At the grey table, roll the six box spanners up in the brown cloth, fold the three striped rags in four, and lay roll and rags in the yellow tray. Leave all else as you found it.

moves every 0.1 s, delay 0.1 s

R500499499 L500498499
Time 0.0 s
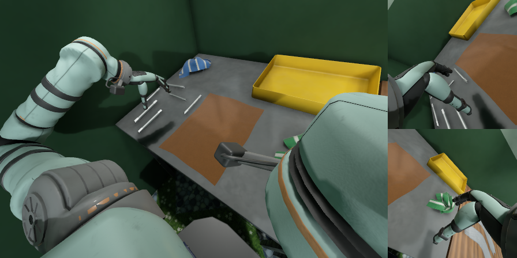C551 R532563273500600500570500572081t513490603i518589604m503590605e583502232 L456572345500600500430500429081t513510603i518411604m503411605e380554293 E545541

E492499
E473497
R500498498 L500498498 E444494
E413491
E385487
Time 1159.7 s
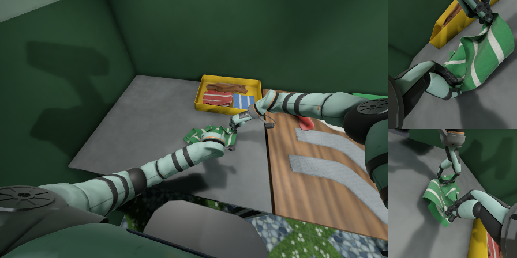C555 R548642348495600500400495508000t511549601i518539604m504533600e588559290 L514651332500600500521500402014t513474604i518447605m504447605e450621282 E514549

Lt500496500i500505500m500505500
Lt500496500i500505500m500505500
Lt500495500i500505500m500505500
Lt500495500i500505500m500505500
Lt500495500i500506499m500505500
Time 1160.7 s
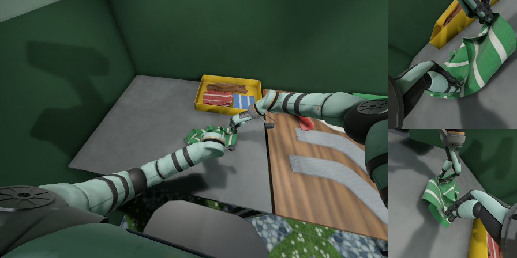C555 R548642348495600500400495508000t511549601i518539604m504533600e588559290 L514651332500600500521500402000t512468606i518457606m504458607e450621282 E514549

hold
hold
hold
L499499500
L499499501
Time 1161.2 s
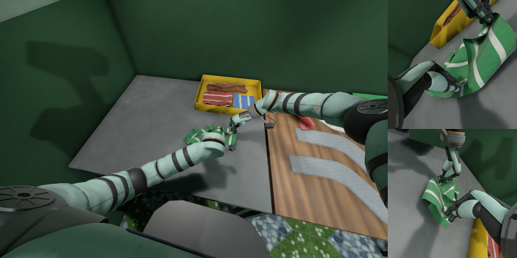C555 R548642348495600500400495508000t511549601i518539604m504533600e588559290 L514651332500600500521500402000t511466606i517456606m502460606e450621282 E514549

hold
hold
L499499500
L499499501
hold
hold
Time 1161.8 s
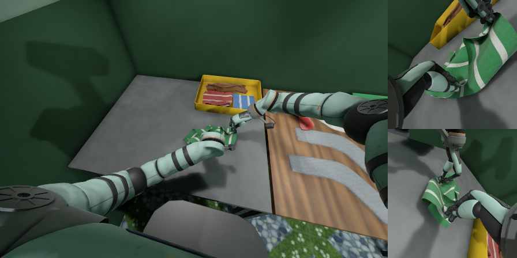C555 R548642348495600500400495508000t511549601i518539604m504533600e588559290 L514651332500600500521500402000t511466606i517456606m502460606e450621282 E514549

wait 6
L500498500
L499496500
L499494500
L499492500
L498491500
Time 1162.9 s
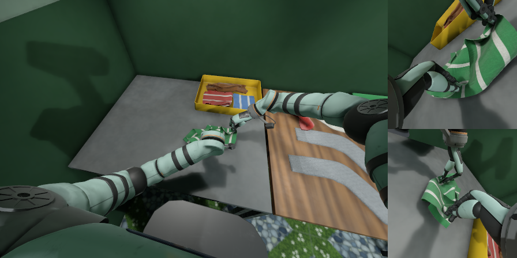C555 R548642348495600500400495508000t511549601i518539604m504533600e588559290 L514649333500600500521500402000t511466606i517456606m502460606e450621282 E514549

L498490501
L498490501
L498490501
L498490501
L498489501
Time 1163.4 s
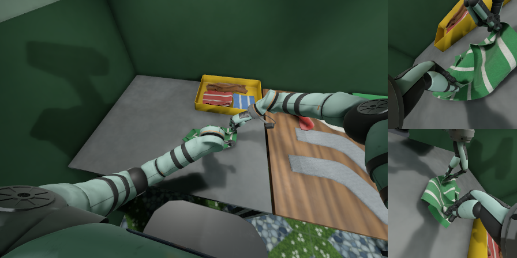C555 R548642348495600500400495508000t511549601i518539604m504533600e588559290 L513645334500600500521500402000t511466606i517456606m502460606e451621282 E514549

L498490501e501498505
L499492500
L499494500
L499495500
hold
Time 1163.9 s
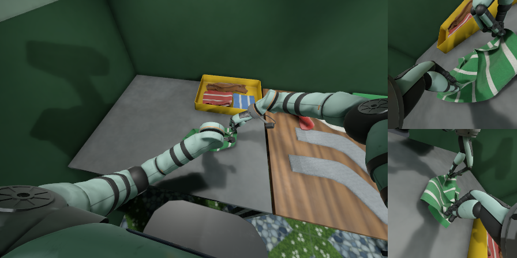C555 R548642348495600500400495508000t511549601i518539604m504533600e588558290 L512641334500600500521500402000t511466606i517456606m502460606e452621283 E514549

hold
hold
R500496498 L498497501
R500493498501501501500 L496494503
R500490499 L493489506501499500500
R501487499500501501500 L491486508501498500500
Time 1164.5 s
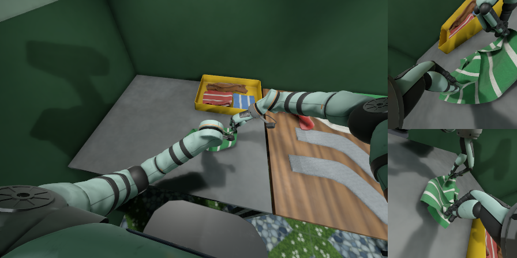C555 R548641348494600501401494509000t511549601i518539604m504533600e589557290 L511639336500600500521500402000t511466606i517456606m502460606e452621283 E514549

R501485499500501502500 L490484510500498500500
R501483499500501502500 L489482511
R502482499500501502500 L489481512500498500500
R501482499500501502500 L489481512
R501480500500501502500 L490479512500498500500e503493511
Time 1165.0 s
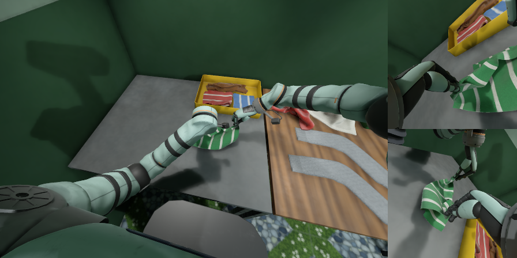C555 R549632348491600501401491511000t511549601i518539604m504533600e593552289 L505630342500600500525500403000t511466606i517456606m502460606e453619285 E514549

R501477500500501503500 L491478514
R502474501501502503500 L491476515501499501500
R502473501501501503500 L492475515501499501500
R502472502500501504500 L493474516500498500500
R502471502500501504500 L493474516
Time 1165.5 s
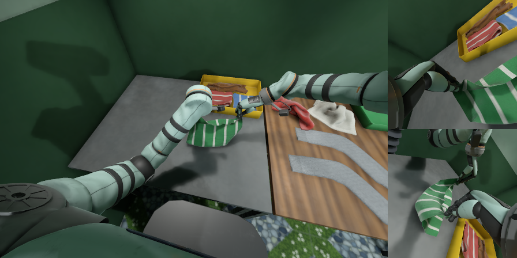C555 R550619349485599502402485513000t511549601i518539604m504533600e597545287 L501618351500600500527500404000t511466606i517456606m502460606e456616290 E514549

R502471502500501504500 L493474515
R502471502500501503500 L493474515501499500500e506485516
R501471503501501503500 L495473514e507484516
R501471504501502503500 L497471512e511483515
R501470504500502503500 L499470511e513483514
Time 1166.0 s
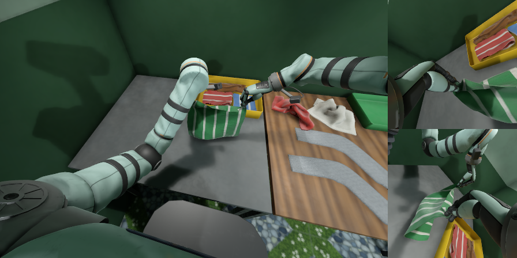C555 R551604351479598504404478515000t511550601i518539604m504533600e599538284 L498604360500600500529499404000t511466606i517456606m502460606e462609297 E514549

R501470505500501503500 L500470510e513482513
R502470505501501502500 L499470510e512481513
R501470504501501502500 L499470510e512479513
R500471504500501503500 L500471508e511479512
R500471504500502503500 L500470507
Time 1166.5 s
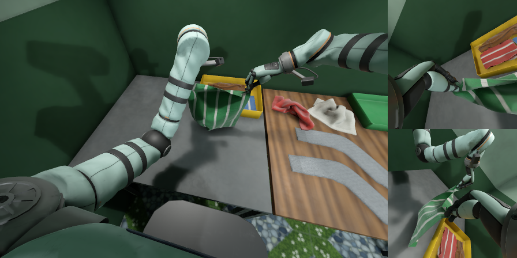C555 R552586355473596505405473518000t511550601i518539604m504533600e599530282 L498587367500600500529500404000t511466606i517456606m502460606e472596305 E514549

R501471503 L500471506
R501471503501502501500 L500472504
R500474503501502502500 L500474502
R500477502 L500477501
R500483501500501501500 L500482501
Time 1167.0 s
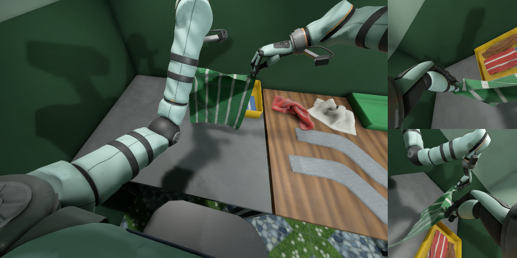C555 R552573357471595507407470521000t511550601i518539604m504533600e598526281 L498574369500600500529500404000t511466606i517456606m502460606e479587307 E514549

R499489500 L500488501
R499494499 L499494500
hold
hold
hold
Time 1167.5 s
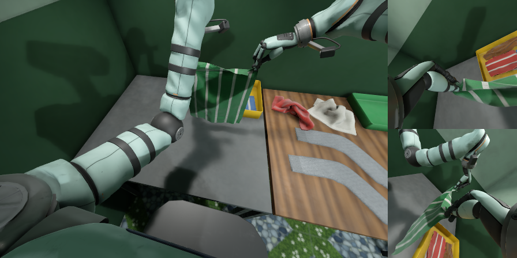C555 R552570358470595507407469521000t511550601i518539604m504533600e598524281 L498570370500600500529500404000t511466606i517456606m502460606e482583308 E514549

hold
L499498498
L498498498
R498499498
hold
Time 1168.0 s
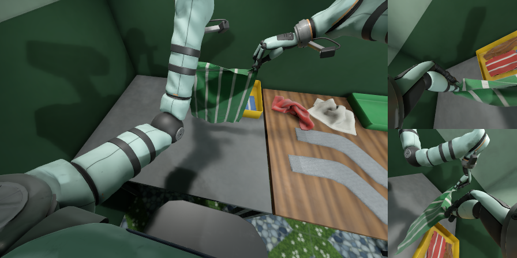C555 R552570358470595507407469521000t511550601i518539604m504533600e598524281 L498570370500600500529500404000t511466606i517456606m502460606e482583308 E514549

hold
hold
hold
hold
hold
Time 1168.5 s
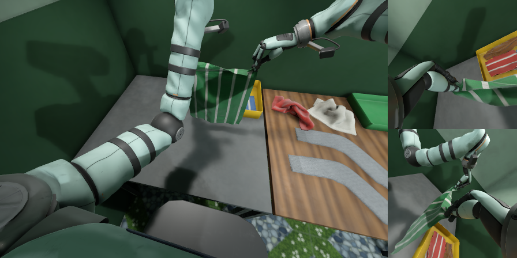C555 R552570357470595507407469521000t511550601i518539604m504533600e598524281 L498570370500600500529500404000t511466606i517456606m502460606e482584308 E514549

hold
hold
hold
hold
hold
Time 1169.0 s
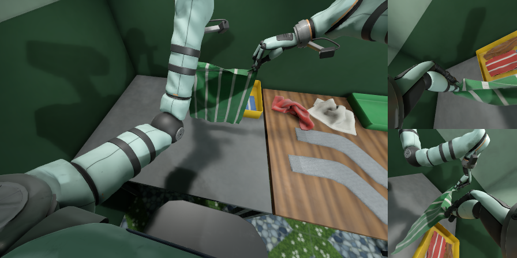C555 R552570357470595507407469521000t511550601i518539604m504533600e598524281 L498570370500600500529500404000t511466606i517456606m502460606e482584308 E514549

hold
hold
hold
hold
hold
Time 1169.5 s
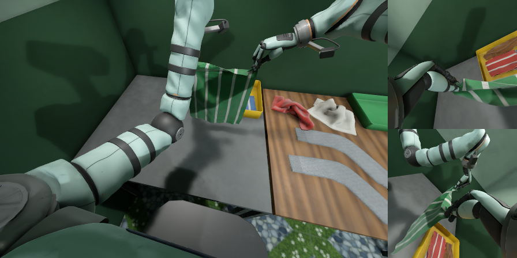C555 R552570357470595507407469521000t511550601i518539604m504533600e598524281 L498570370500600500529500404000t511466606i517456606m502460606e482584308 E514549

hold
hold
hold
hold
R500500499 L499499499501502500500
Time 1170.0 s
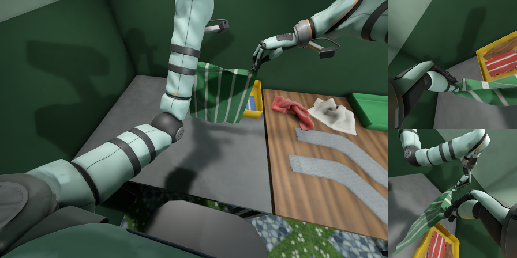C555 R552570357470595507407469521000t511550601i518539604m504533600e598524281 L498570370500600500529500404000t511466606i517456606m502460606e482584308 E514549

R500502500 L500501500502504501500
R499506502 L500503501503508501500
R499508503 L499505503504512500500
R499510503 L499506504506514500500
R500512503 L499507503506515500500e459509511
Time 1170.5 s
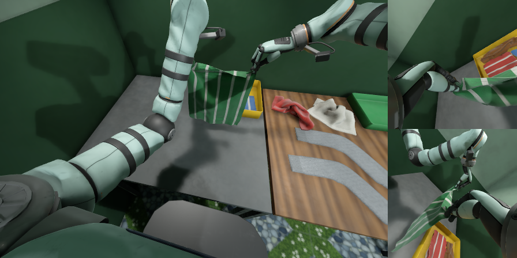C555 R552573359470595507407469521000t511550601i518539604m504533600e597527282 L498572372499600506515506401000t511466606i517456606m502460606e475587310 E514549

R500511501 L499508500505516500500
R499510499 L499508497504517500500
R498509495500501499500e500502500 L499507494503518499500
R498508491500502499500e504498497 L498507491502518499500
R497507489500502499500e505497496 L496507489502517499500
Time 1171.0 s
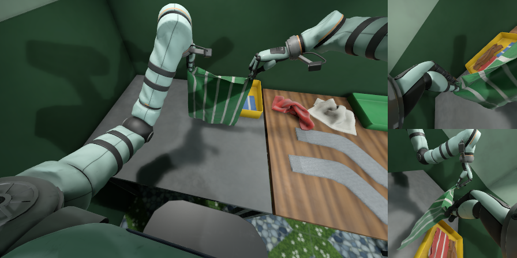C555 R552580359471595507407470522000t511550601i518539604m504533600e597530283 L498577371502599514483515403000t511465606i517455606m502460606e457592312 E514549

R498507488500501498500 L496507489501517499500
R497508487500501498500 L497508488501517499500
R496510486499502498500 L496510486500517500500
R496512483499502498500 L496512484499517501500
R496513482500501498500 L495514483498516501500
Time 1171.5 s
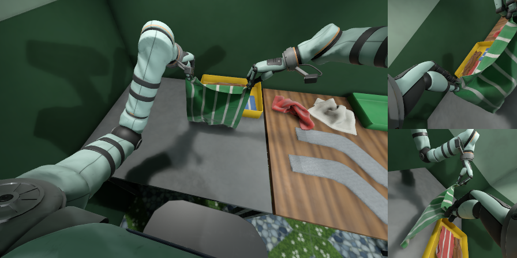C555 R551587351475596507407474526000t511550601i518539604m504533600e603526278 L497584364508599514450516415000t511465606i517456606m502460606e445600308 E514549

R495515480499501498500 L495516481498516501500
R495517479499502498500 L495517480497516502500
R495517479499502498500 L495517480497516502500
R495517479499502497500 L496517480497515502500
R495517479499502497500 L496517479497514502500
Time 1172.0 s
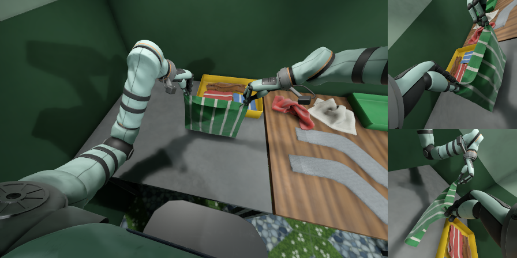C555 R549596342478597507407477529000t511550601i518539604m504533600e607526275 L494593354508599508428511432000t511465606i517456606m502460606e439605303 E514549

R495517479499501498500 L495517480498513502500
R495518479499501498500 L495517480498511503500
R495517479499502498500 L496518480498510503500e495510487
R495517480499502497500 L496518480498510503500e496510485
R495517480499502497500 L496517480498509503500e494509486
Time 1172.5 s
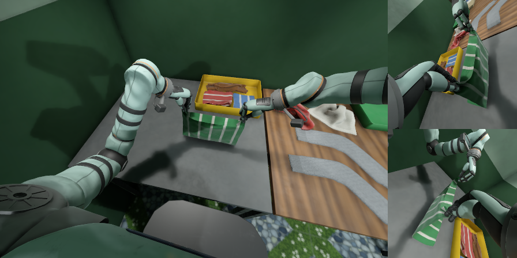C555 R543601330483598506407482532000t511550601i518539604m504533600e606521272 L489598342504600503414505449000t511465606i517456606m502460606e430606295 E514549

R495516481 L496516481498508502500e494508488
R496514483499501498500 L496514484498507502500e495507490
R498509488 L497510488499506502500
R498505492 L498505492499504501500
L499502496
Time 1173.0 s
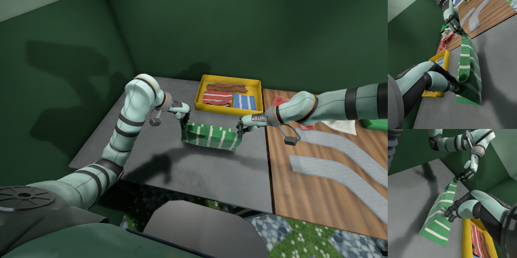C555 R544615323487599505407486535000t511550601i518539604m504533600e610527273 L490612335500600501408501462000t511465606i517456606m502460605e430615289 E514549

R500500498
R500499499
hold
hold
hold
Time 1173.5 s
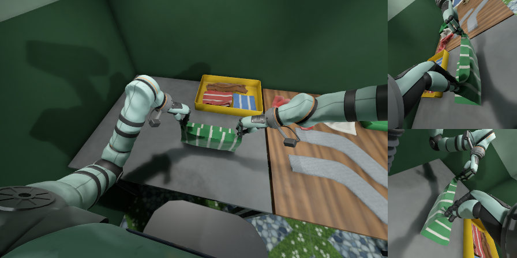C555 R544615322487599505407486535000t511550601i518539604m504533600e610528273 L490612335500600500407500462000t511465606i517456606m502460605e429616289 E514549

Ri497481489
L501498499
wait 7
R500500500 L500500500500498500500
R500502501 L500502501500495500500
R500505501 L499505502500492500500
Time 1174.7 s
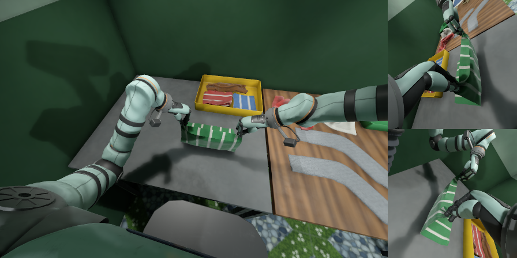C555 R544615322487599505407486535000t511550601i518539604m504533600e610528274 L490612335500600500408500461000t511465606i517456606m502460605e430616289 E514549

R501508502 L499508503501489500500
R501510504 L500510505501486501500e511509489
R501511505 L501510506500485501500e513508490
R501510508 L502510509500485500500m502506497e512506492
R502509511500501499500 L502510512500486500500e511505494
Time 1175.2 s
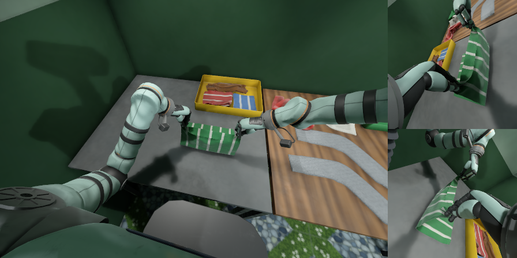C554 R542616324487599505407486534000t511550601i518539604m504533600e607528275 L487612337500600500419500441000t512465606i517456606m502461605e431614283 E514549

R503509513 L502509514501486500500
R503509513501500500500 L502508516501486500500
R503509513 L502509516501486500500
R503509514 L503510515501487500500
R503509513 L502510514500487500500
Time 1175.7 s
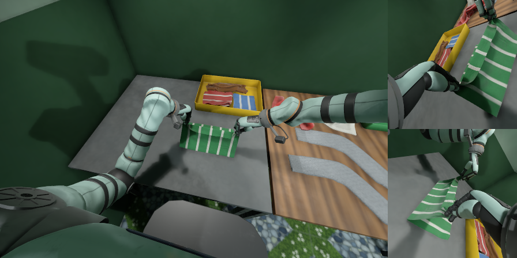C554 R543622331487599505407486535000t511550601i518539604m504533600e604534279 L489619346500600500438500422000t512465606i517456606m503460606e436616281 E514549

R502510512 L501511514500488500500
R502511511 L502512513501489500500
R502512510 L502513512501490500500e501498504
R502512510 L502513512501490500500e498497506
R502512510 L501513512500490500500e498496507
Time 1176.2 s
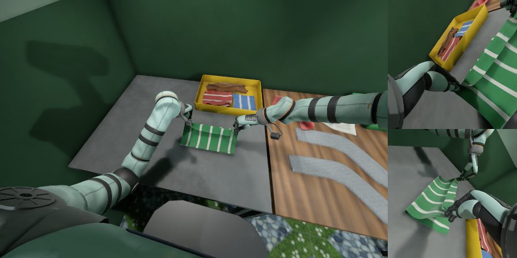C555 R548634339487599505407486535000t511550601i518539604m504533600e604547282 L493631354500600500457500410000t512464606i517456606m503461606e442621283 E514549

R502511509 L501513511500491500500e500497506
R503510509 L501513510501493500500
R502510508 L502512509501494500500
R501509506 L502510508500495500500
R501508506 L501509506500496500500
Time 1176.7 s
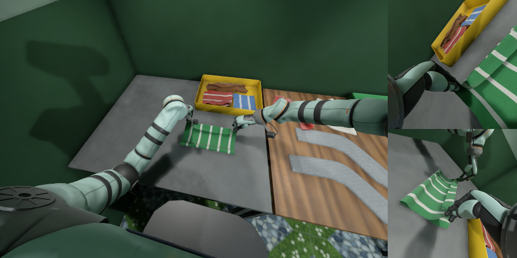C555 R549641345487599505407486535000t511550601i518539604m504533600e600555285 L494639361500600500472500404000t512464606i517456606m503461606e443620285 E514549

R501507505 L501508505500496500500
R501504503 L501506504501497500500
R501502502 L501503502
L500500501500499500500
hold
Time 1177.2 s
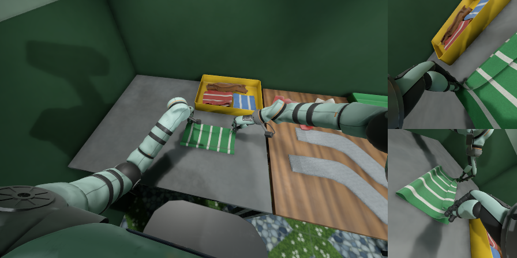C555 R550645348487599505407486535000t511550601i518539604m504533600e597560286 L495644364500600500477500403000t513464606i517456606m503461606e444619286 E514549

hold
R500499499
R500500499 L500500499
R500502499 L500502500
R500504499 L499505500
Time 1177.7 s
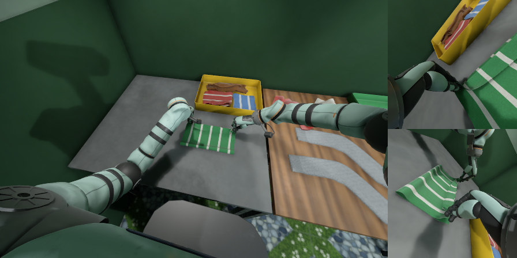C555 R550645348487599505407486535000t511550601i518539604m504533600e597560286 L495645365500600500478500402000t513464606i517456606m503461606e444619286 E514549

R500506499 L499507501
R501507499 L500508502
R501507500 L500507502
R500505500 L500505501
R500503499 L500503500
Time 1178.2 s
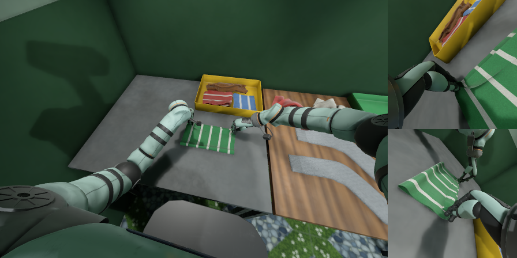C555 R550650349487599505407486535000t511550601i518539604m504533601e596564286 L495649366499600500478500402000t513464606i517456606m503461605e444619286 E514549

hold
hold
hold
Rt503503496i499506501m500510502
Rt501494500i499508502
Rt501492501i499508502m500511503
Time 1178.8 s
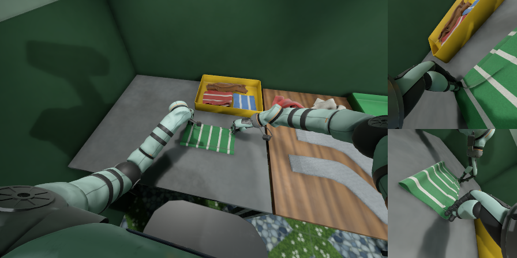C555 R550651348487599505407486535000t511550600i518540604m504536600e596565286 L495650366500600500478500402000t513464606i517456606m503461605e444619286 E514549

Rt499486503i500508501m499513505
Rt499482504i500508501m499514506
Rt498480505i500508501
Rt497477506i500511502m499515508
Rt497475507i500512503
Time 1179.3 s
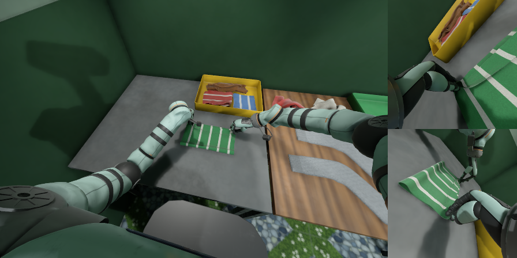C555 R550651348487599505407486535000t511548597i517539601m504536596e596565286 L495650366500600500478500402000t513464606i517456606m503461605e444619286 E514549

Rt497474507
Ri500514504
Rt496473508
Rt496472508
hold
R500497499
R501496499
R502494498
R502492498
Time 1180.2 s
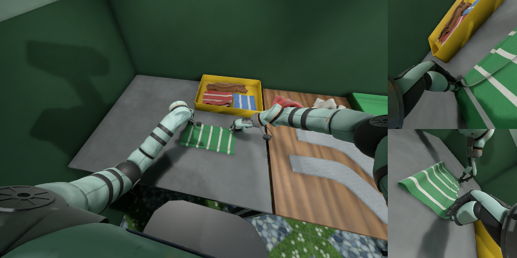C555 R551650348487599505407486535000t511548596i517538601m504535596e596565286 L495650366500600500478500402000t513464606i517456606m503461605e444619286 E514549

R502490498
R502488498499500499500
R502486498499500498500
R502484498499500497500
R502483497498500496500
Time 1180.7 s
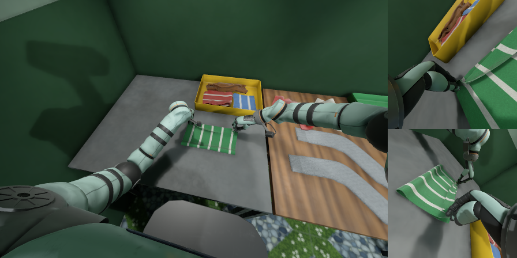C555 R552644348489599504407488535000t511548596i517538601m504535596e598560286 L495650366500600500478500402000t513464605i517456606m503462605e444619286 E514549

R501484497498500496500
R501487498499500496500
R502491499
hold
R501497499
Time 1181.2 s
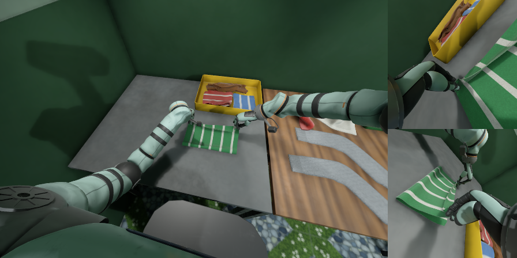C555 R549633347495600502406494535000t511548596i517538601m504535596e594546286 L492645365500600500478500402000t514463605i517456606m503461605e441614285 E514549

hold
hold
R502500498
R502502499
R502506499
R501510499
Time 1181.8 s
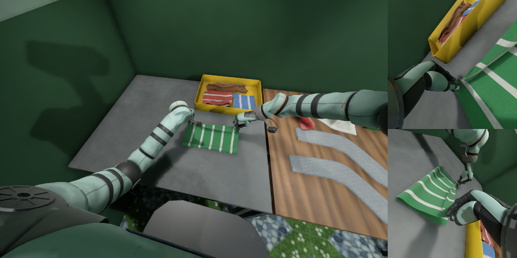C555 R552640347495600502407494535000t511548596i517538601m504535596e597552287 L495650366500600500478500402000t514463605i517456606m503462605e444619286 E514549

R501512500
R501513500
R501513500
R501511499
R500508499
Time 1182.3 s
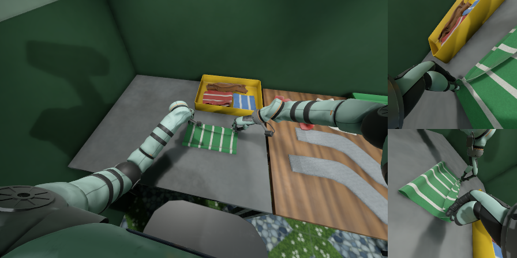C555 R552647348495600502407494535000t511548596i517538601m504535596e595558287 L495650366500600500478500402000t513463605i517456606m503462605e444619286 E514549

R500505499
hold
hold
R501499499
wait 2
Rt502476509i500515505m499514507
Rt503465509i501524505m499523509
Rt503456509i501531505m499532511
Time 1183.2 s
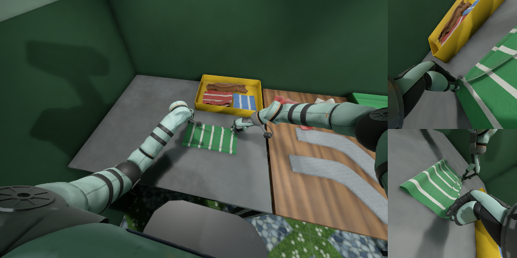C555 R552650348495600502407494535000t511548596i517539601m504535596e594561287 L495650366500600500478500402000t513463605i517456606m503462605e444619286 E514549

Rt504450507i501535504m499535510
Rt505443506i501539504m500538511
Rt504439506i501543504m501541511
Rt506438506i501547502m501542510
Rt507438506i500548502m501545509
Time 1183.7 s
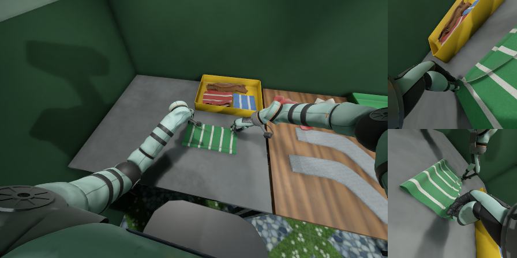C555 R553650348495600502407494535000t512550595i518541600m504541596e594561287 L495650366500600500478500402000t513463605i517456606m503462605e444619286 E514549

Rt508438506i499548502m502547509
Rt509436506i499549502m502547510
Rt507436505i498550501m502549509
Rt506436506i497551501
Rt504436505
Ri496552500
Rt503437506i495553500
Rt503436505m503549509
Ri494553499
Rt501437505i493553499
Ri492553499
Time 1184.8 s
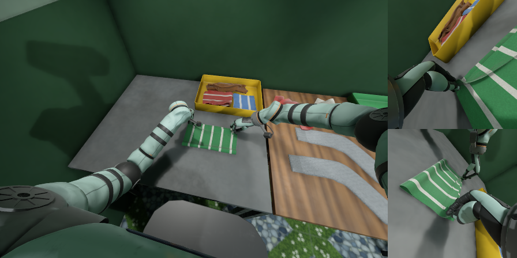C555 R553650348495600502407494535000t511550597i517541602m504543595e594561287 L495650366500600500478500402000t513463605i517456606m503462605e444619286 E514549

Rt500437505
Rm504549509
Rt499438504
Rt498438504i492553498
Rt497438504m505549509
Rt497439505
Rt498438504
Rt497439505
Rt497438504i493553499m506549509
hold
Rt497437504
Rt497438504
Rt499436504
Rt501435504m507549509
Rt497437504
hold
hold
hold
hold
Rt496437504
Rt497437504
Rt496437504i494553499
Rt497436504
hold
hold
Rt496436504
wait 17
Ri493553498
hold
hold
hold
hold
hold
hold
Rm506549509
hold
hold
hold
hold
hold
hold
hold
hold
hold
hold
hold
hold
hold
Rt508468509i500522505m501515509
Rt513477507i500513503m500490494
Rt513474508i500517505
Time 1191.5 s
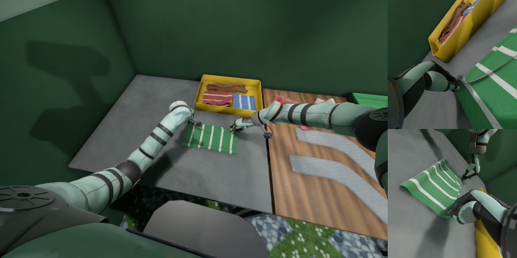C555 R553650348495600502407494535000t511550597i517541601m504543595e594561287 L495650366500600500478500402000t513463605i517456606m503462605e444619286 E514549

Rt513471509m500490494
Rt513468509i499517505m500492494
Rm500493495
Ri499517505
hold
Rt513469509
Ri500517506
Rt513469509
Rt513469509
R500498498t502475509i501518505m499512510
R499495499t502465509i501526505m499516510
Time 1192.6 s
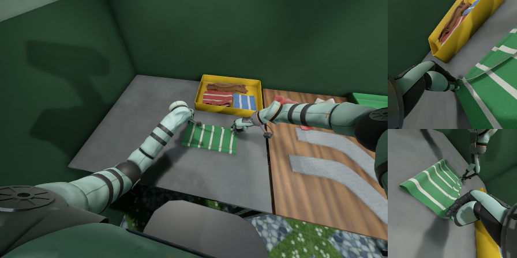C555 R553650348495600502407494535000t511547596i517538601m504537593e594561287 L495650366500600500478500402000t513463605i517456606m503462605e444619286 E514549

R499491499t503453508i501536504m499526510
R498490499t503442506i501546502m499536510
R498490499t505431503i499557499m499543511
R499493499t507423500i501565495m500555508
Rt510417496i497567492m500558505
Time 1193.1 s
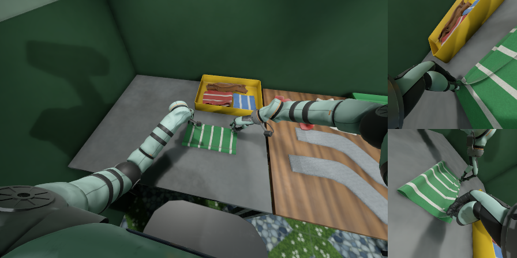C555 R552646348495600502407494535000t512550595i518542600m504544595e595558287 L495650366500600500478500402000t513463605i517456606m503462605e444619286 E514549

Rt511415495i499568491m499538510
Rt511414494i498569489m499533510
Rt515413493i497570487m499532510
Rt507453490i496527490m501523502
Rt495507502i500485507
